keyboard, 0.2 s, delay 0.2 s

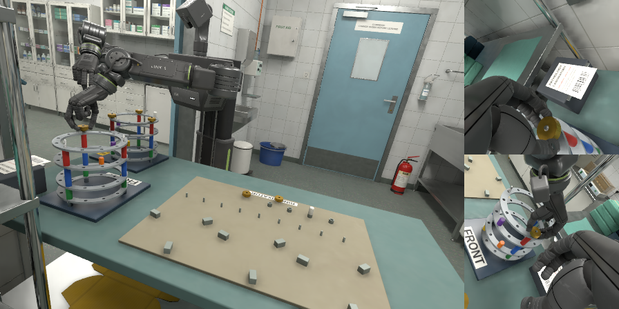R -439 141 860, 0 100 0, 19 0 -98, 30, tips 13 18 105, 20 61 105, 5 61 105, -8 34 55, -18 33 50. L -389 214 710, -1 100 -1, 76 1 65, 21, tips 12 -23 104, 20 -57 105, 5 -56 105, -9 -36 47, -18 -35 43. Base. Camera 400, 4 33 94, 99 -13 0

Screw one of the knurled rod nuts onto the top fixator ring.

L> s1 e18 x15 middle 0 1 -1
